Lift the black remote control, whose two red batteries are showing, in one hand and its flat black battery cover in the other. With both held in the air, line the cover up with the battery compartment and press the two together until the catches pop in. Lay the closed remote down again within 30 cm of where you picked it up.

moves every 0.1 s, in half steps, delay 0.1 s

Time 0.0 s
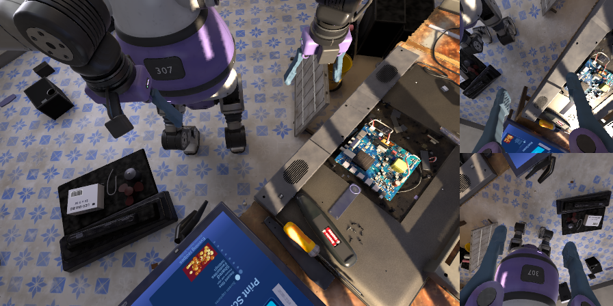C566 R452592306500600500400500500100e376549329 L540613345500600500600500500100e579554414

hold
L501500497
L506500489497502503500
L517502473494506507500e510526498
L529506457491508510500e514540492
L540512441488512514500e517550488
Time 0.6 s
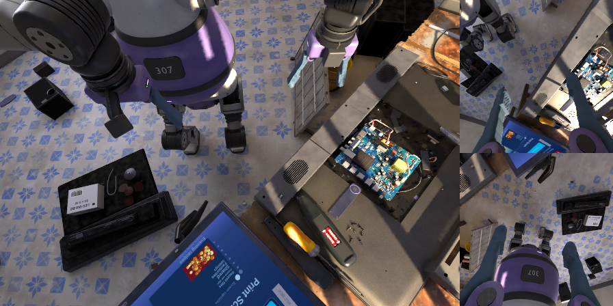C566 R452592307500600500400500500100e376549329 L542613341496600497600504497100e580557414

L549520431485516515500e516558482
L557530421482520514500e516570471
L561540415483524512500e514572461
L560552411483528507500e510570448
L554564409486530502500e502572440
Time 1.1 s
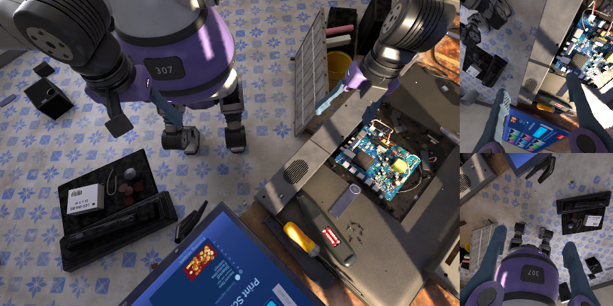C566 R452592306500600500400500500100e376549329 L557621320481597486596516477100e584574407

Re500500500 L546568410487534499500e497562432
L540572415489536494500e491550428
L532564418491534489500e486536428
L524560429494534485500e482528429
L521546437494532485500e481520436
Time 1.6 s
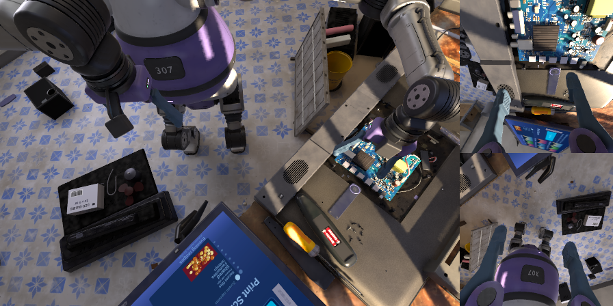C566 R452592306500600500400500500100e376549329 L568640296478596484584510446100e583590387

L515536450496528486500e482512449
L512524462497520488500e486502462
L509514474498514490500
L503508488498508494500
L500504496
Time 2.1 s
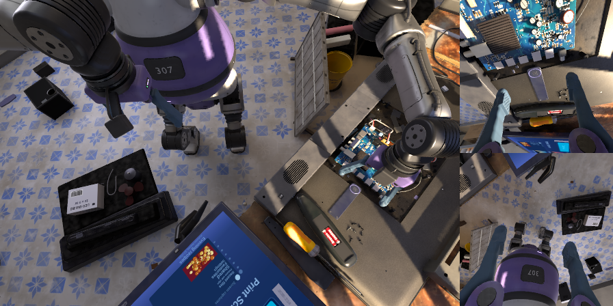C566 R452592306500600500400500500100e376549329 L571647285485598486571501429100e578593374

hold
hold
L498516501500500500460
L497534499500500500460
L497540497500498500460
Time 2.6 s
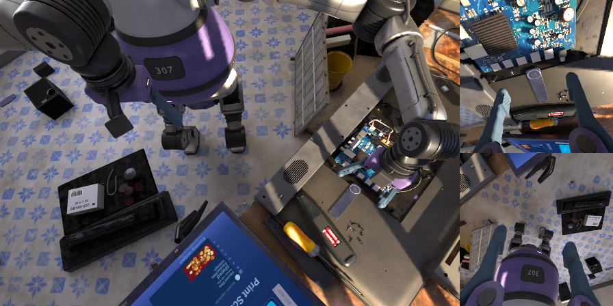C566 R452592306500600500400500500100e376549329 L571650285485598485570500429100e578594373

L497538499500498500460
L498528501500500500460
L500520500
hold
hold
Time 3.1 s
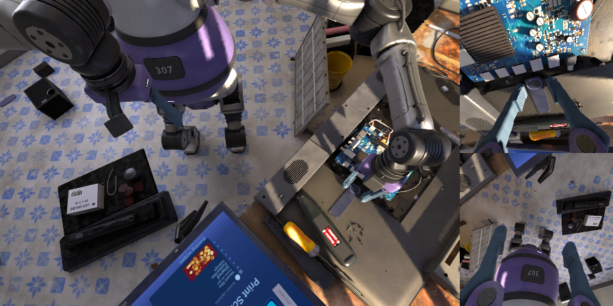C566 R452592307500600500400500500100e376549329 L571657285485598485571500429038e577596373

L500510500500500500490
L500510500500500500490
L500510500500500500496
hold
L499510498500500500495
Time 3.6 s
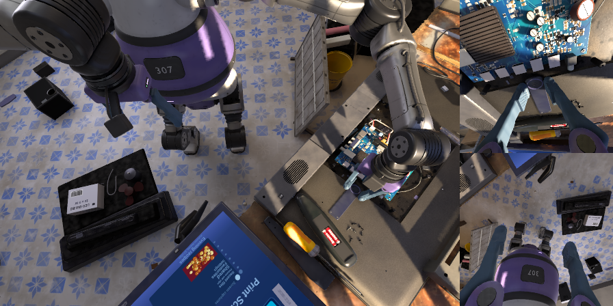C566 R452592307500600500400500500100e376549329 L571657285485598485571500429029e577596373

hold
hold
hold
R494508502498492501494 L500488500
R488516507497484499492 L500466500
R482518510496480500500 L499442498
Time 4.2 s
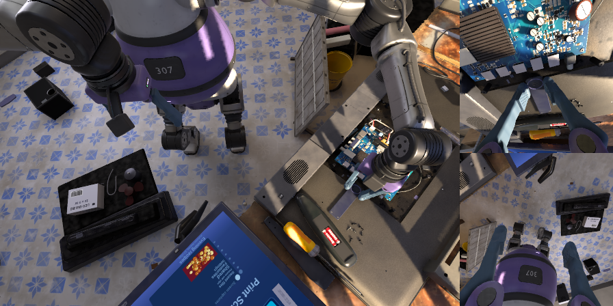C566 R451593307500600499400500495100e375549329 L571655285485598485571500429027e578596373

R479518511496478500500 L496430500500502500500
R478520514495472498492 L477430503500508500500
R475522513492466497485 L453436507502514499500
R473522514490462498500 L422446510502522499500
R474522516492460497492 L396458512500530500500e495486485
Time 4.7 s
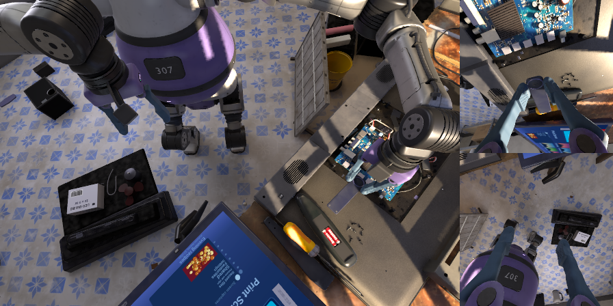C566 R445599311503600493405500468077e366552328 L563637286484598486565500424027e578592373

R474522516494460496500 L388468514500536500500
R474522516492460497492 L384472515501538502500
R476524515491462495500 L383476516501540502500
R476526515493462494492 L385478517500542500500
R476526515496462495500 L385480517500544500500
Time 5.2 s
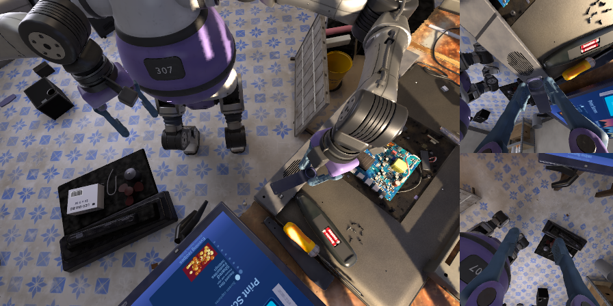C566 R438605315511599487424500435056e353557328 L532629290481598492534499406027e575591367

R480526513495462493496e459522507 L383482518501544502500
R495524504496470495500 L383482518503544501500
R511522495497478497497 L385484517501544502500e454496439
R518522492498482496500 L385486517501542502500
R516518491498486496500 L384486520500540500500
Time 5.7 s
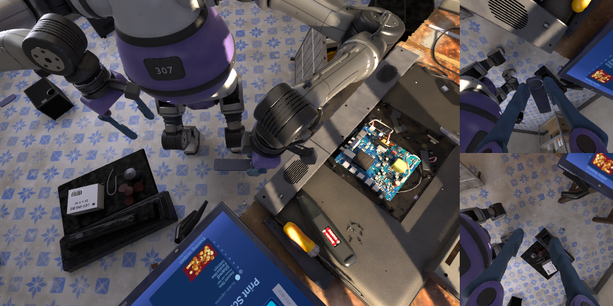C566 R436612316519597488446500416046e346563328 L499624295479598502492500400027e565592352

R514510492499492498500 L383484522500540500500
R513506494 L385486521501538502500
R511504495 L388486522501532502500
R507502495 L392486527500528500500e422488451
L406488530500522500500e437488464
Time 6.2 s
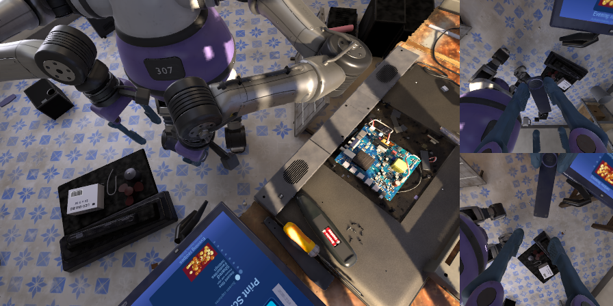C566 R440615314521597488451500413046e348566327 L467620301482598509458500409027e546591335

L426488530499512503500
L453492522501504502500
L473496514
L488498507
hold
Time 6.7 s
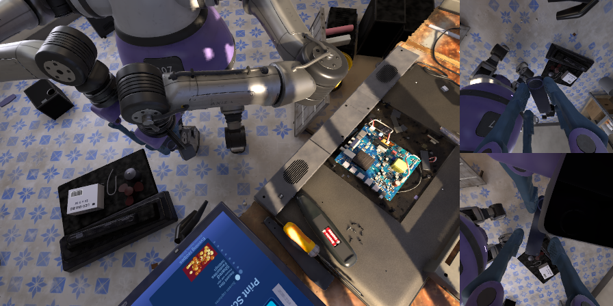C566 R440615314521597488451500413046e349566327 L452617307482598511451501413027e533589328

hold
R502500499500500500493 L499500498
hold
R500500500 L500500500
hold
hold
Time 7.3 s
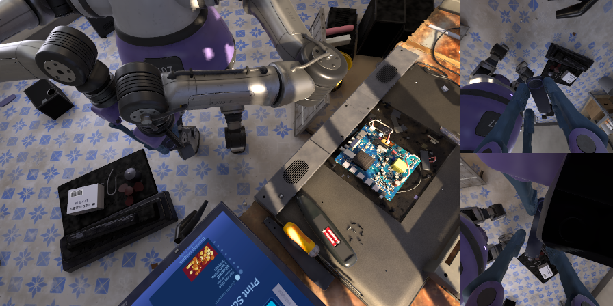C566 R440615314521597488450500413039e349566327 L452617307482598511451500413027e533589328

hold
R503506497
R506510493
R507510495
R506508498
hold
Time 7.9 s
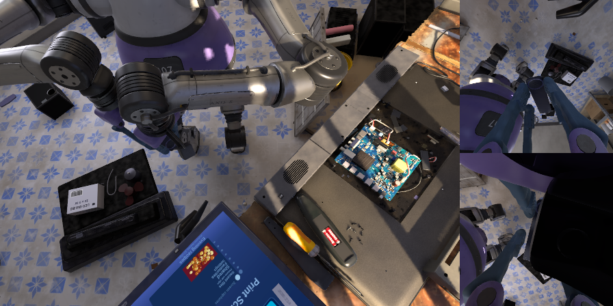C566 R441616313521597488451500413039e350567326 L452617307482598511451500413027e533589328

R499502498
R499502498500500500486
hold
hold
hold
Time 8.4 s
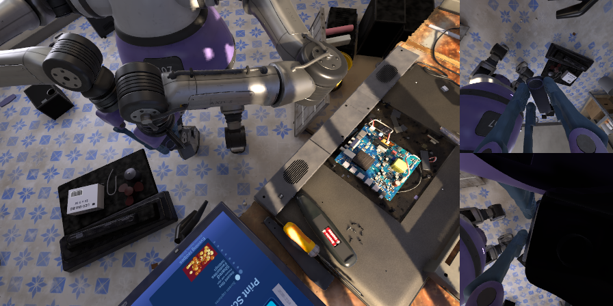C566 R441617313521597488451500413026e350567326 L452617307482598511451500413027e533589328

hold
hold
R500500500500500500512
hold
hold
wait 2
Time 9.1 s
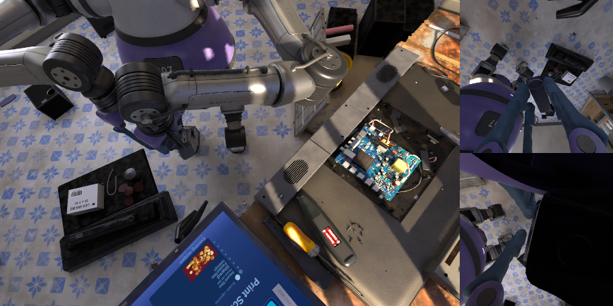C566 R441617313521597488451500413037e350567326 L452617307482598511451500413027e533589328

hold
hold
R500498500
hold
R500502500
R500504500
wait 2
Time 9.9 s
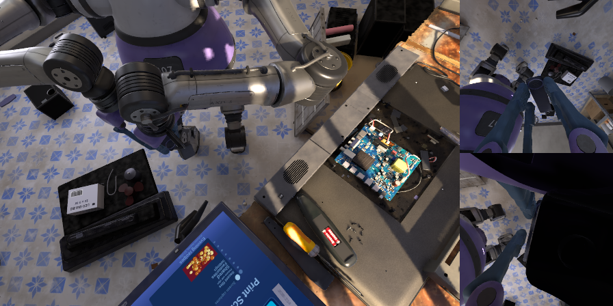C566 R441617313521597488451500413037e350567326 L452617307482598511451500413027e533589328

R500500500500500500488
hold
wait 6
R500502500500500500512
hold
R500500500
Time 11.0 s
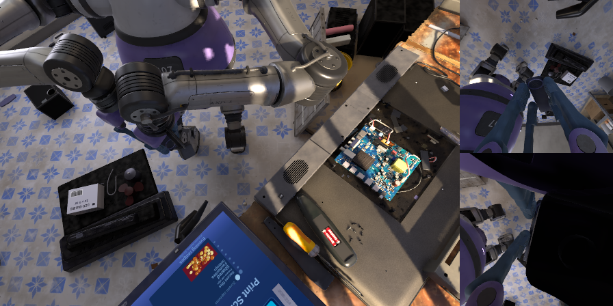C566 R441617313521597488451500413025e350567326 L452617307482598511451500413027e533589328

hold
hold
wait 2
R500498500
R500500500
R500502500
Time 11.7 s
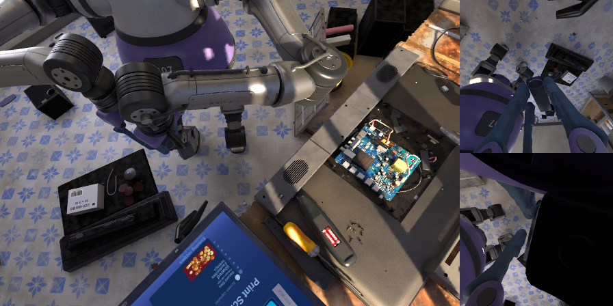C566 R441617313521597488451500413037e350567326 L452617307482598511451500413027e533589328

R500504500
hold
R500502500500500500488
hold
hold
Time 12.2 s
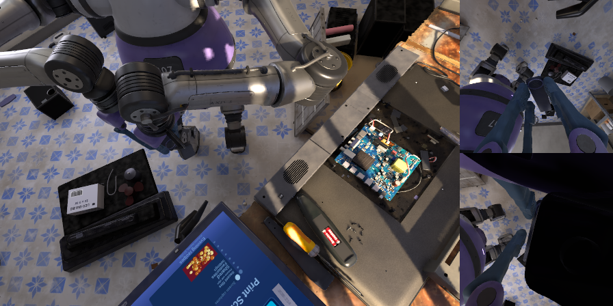C566 R441618313521597488451500413035e350567326 L452617307482598511451500413027e533589328

hold
hold
hold
L500500500500500500513
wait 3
L509498496
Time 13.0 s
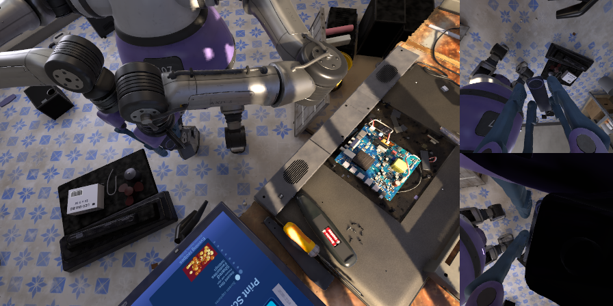C566 R441618313521597488451500413027e350567326 L452617307482598511451500413040e533589328

L525492487
L545488474497502497500
L567490464493506490500e537462515
L584496457490508482504e540456517
L597504452485512476500e540452522
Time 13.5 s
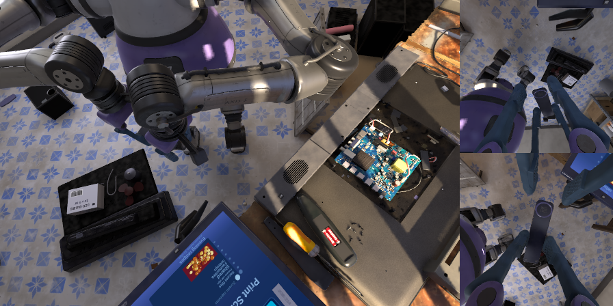C566 R441618313521597488451500413027e350568326 L462615302486599509449500414040e539585330

L605514450481514471506e538460523
L607516449478514468500e536478524
L605520450475516467503e537490525
L604522448472518466500e538494527
L602524449470518465503
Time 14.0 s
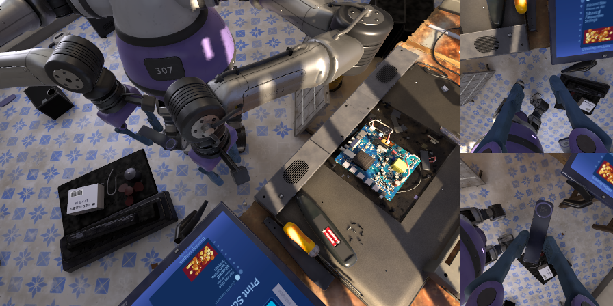C566 R441618313521597488451500413027e350568326 L490619288512599490438500422049e550577337

L603524451468518466500
L603526451466518467503
L600530450467518469500
L599532451468516470500
L597536452467516473500
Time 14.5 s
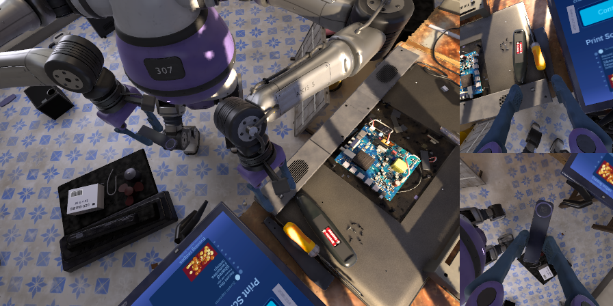C566 R441618313521597488451500413027e350568326 L519626274537583458425500434055e561580347

L596540454468516477504
L590544457470516480500e531520541
L576548463473514483500e523518534
L555552472479510487500e514528522
L532548484488506492500e503526507
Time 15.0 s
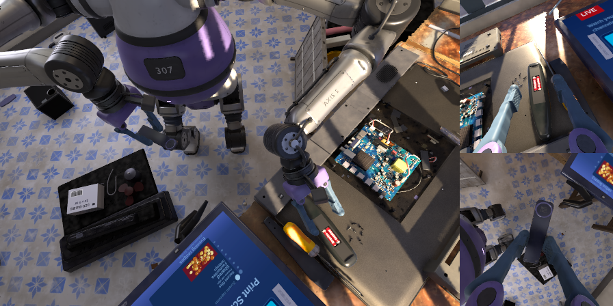C566 R441618313521597488451500413027e350567326 L545637262545558432417500445059e571586358

L510534493
L499520498
L498510501498500501500
hold
hold
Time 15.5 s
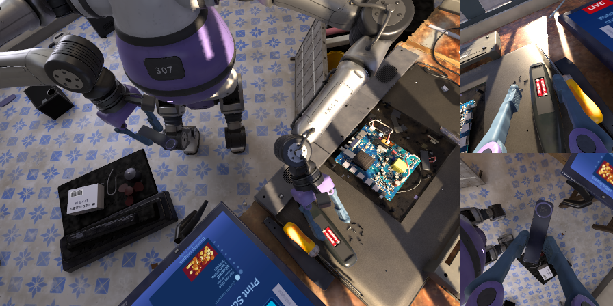C566 R441618313521597488451500413027e350567326 L549645260545553428415500447059e571590359

hold
hold
L500516500
L498532501500498500500
L498536501
L501534502
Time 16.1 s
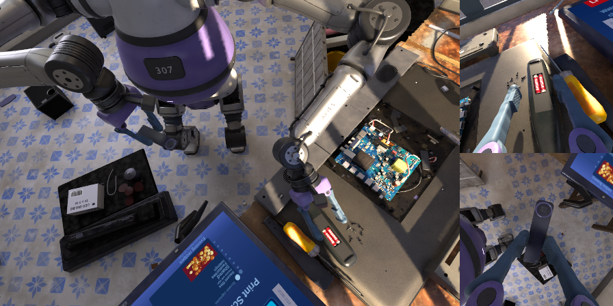C566 R441618313521597488451500413027e350567326 L548650260546553428416500446059e570591358

L500528500
L498522501
L501516502
hold
hold
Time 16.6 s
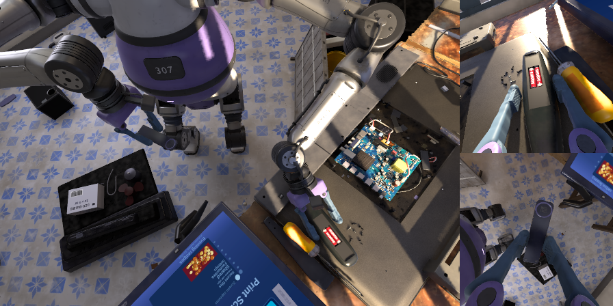C566 R441618313521597488451500413027e350567326 L548655260546553428416500446059e569594357

L502502499500500500490
L502502499500500500490
L502502499500500500490
L502502499500500500460
L502502499500500500490
L502502499500500500490
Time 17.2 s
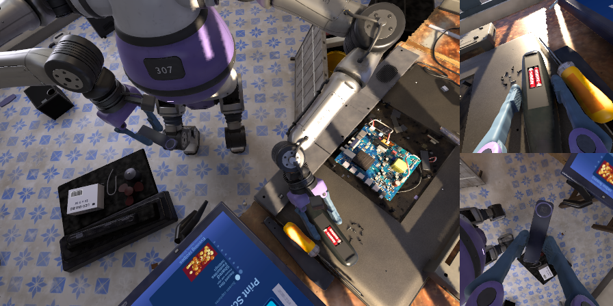C566 R441618313521597488451500413027e350567326 L548655260546553428416500446053e569594357

L502502499500500500490
hold
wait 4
Le498494496
Le496484491
Le496480491
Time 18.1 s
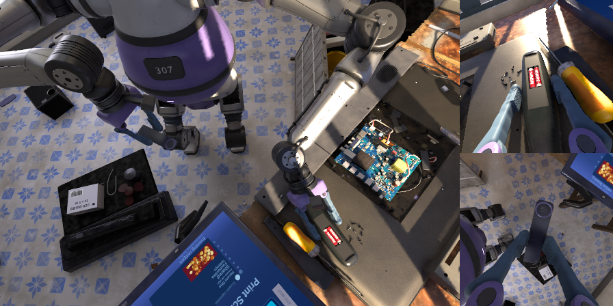C566 R441618313521597488451500413027e350568326 L548655260546553428416500446053e569593357

L502498499
R502502499501500502500 L502480499
R503506501 L502456499
R503506501501502502500 L500438500
R502506499501502502500 L494430502500502500500
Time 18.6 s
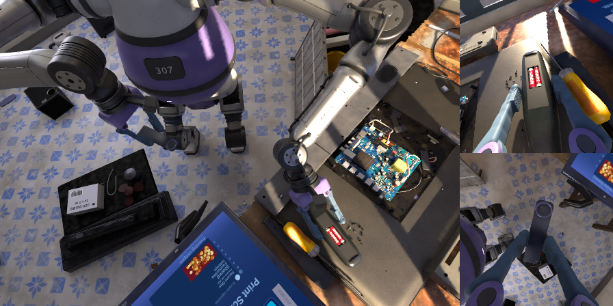C566 R442618313520597489450500413027e351568326 L549649260546553428416500446053e569589357

R504504498502500504500 L472434510500518500500
R504504500502500504500 L446448521500536500500
R504504500501502502500 L418468533500554500500
R502506499501502502500 L397486540500568500500e528490549
R502508499 L395500543500574500500e524494546
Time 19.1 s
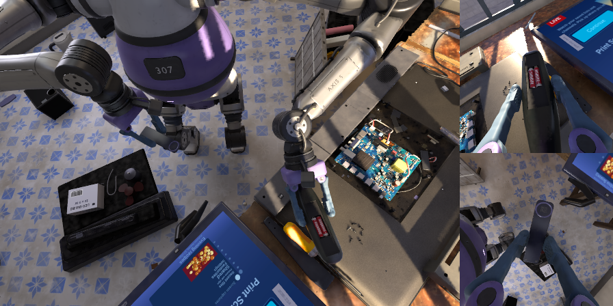C566 R443620313517598490449500414027e353568325 L534636266521553418403500476053e575584366

R504508498 L400504541500574500500e520498541
R504508498e502502499 L406508540501574502500e513494531
R502508499e500500500 L411508541501574502500e506478515
R502508499 L424506535501566502500e497468499
R502506499 L437504530501554502500e490452482
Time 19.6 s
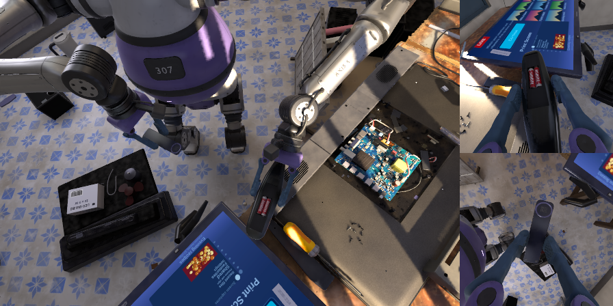C566 R443622312517598490449500414027e354568325 L508637277463553424410500544053e579581375

R502506499 L445504524498548501500e479432466
R500504500 L461502515498536501500e473434462
L474502511500524500500e477454473
R500502500 L481502511500518500500e486476482
L479504516502522499500e489492485
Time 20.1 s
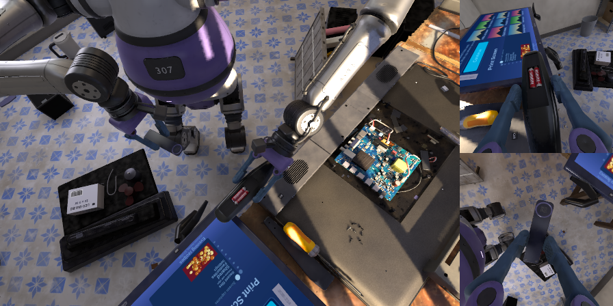C566 R444623312517598490449500414027e355569325 L497638282439552440430500571053e575567368

R502502499 L477506517502522499500
L479504511502518499500
R500502500 L481502511500518500500
R500502500 L479500511500520500500
R500504500 L457502521500538500500e486510473
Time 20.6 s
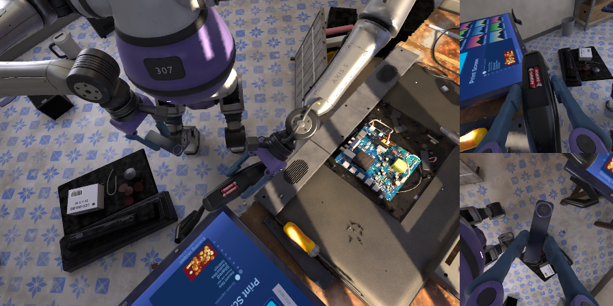C566 R444624312517598490449500414027e355569324 L491639286429553454445500584053e572566364

R502506499 L431504536500560500500e480528459
R502508499 L420508546500570500500e473542448
R502506499 L416506547500572500500e460544437
R500506500 L410502550500574500500e439528424
R499506498 L406498554500572500500e421512419
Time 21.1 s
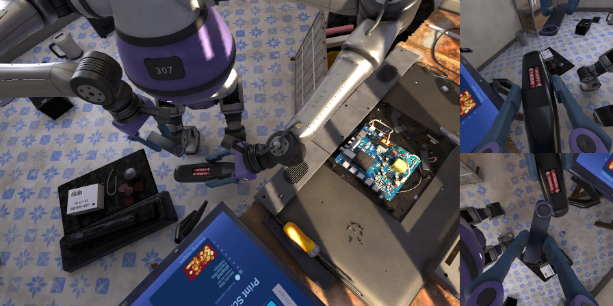C566 R444625312517598490449500414027e355570324 L471640297415553502502500600053e565573352

R499506498 L411488552500564500500e419504428
R502504499 L423476544501552502500e426494445
R503504501 L453468527501532502500
L482464510500514500500
R500502500 L498474501
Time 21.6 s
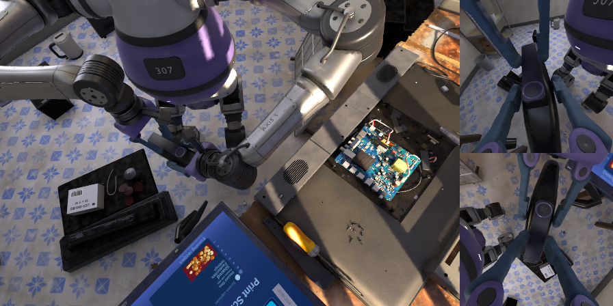C566 R444627312517598490449500414027e356571324 L451635308426553541548500588053e546573335

hold
L500500500501500502500
L500500500
hold
R500500500
hold
